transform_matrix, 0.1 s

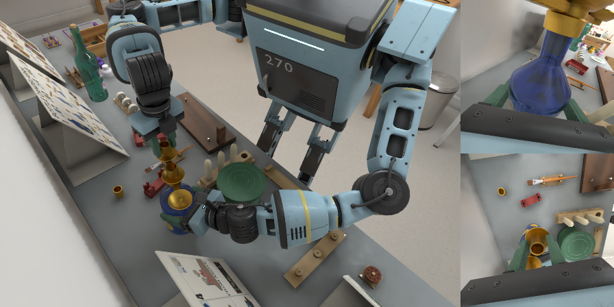R 522 -116 238, -1 1 -100, -100 10 1, 36. L 561 -60 90, 13 -93 -35, -99 -14 1, 89. Base. Camera 831 309 776, -54 -40 -74, -61 79 2
right matrix: -0.099 -0.995 -0.008 0.522 -0.995 0.099 0.009 -0.116 -0.008 0.009 -1.000 0.238; gripper: 0.036
left matrix: 0.058 -0.990 0.129 0.561 -0.341 -0.142 -0.929 -0.060 0.938 0.010 -0.346 0.090; gripper: 0.089
base: 0.000 0.000 0.000

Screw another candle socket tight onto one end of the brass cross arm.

right matrix: 0.339 -0.941 -0.008 0.522 -0.941 -0.339 0.013 -0.116 -0.014 0.003 -1.000 0.236
left matrix: 0.059 -0.990 0.128 0.561 -0.341 -0.141 -0.930 -0.060 0.938 0.011 -0.346 0.091; gripper: 0.079
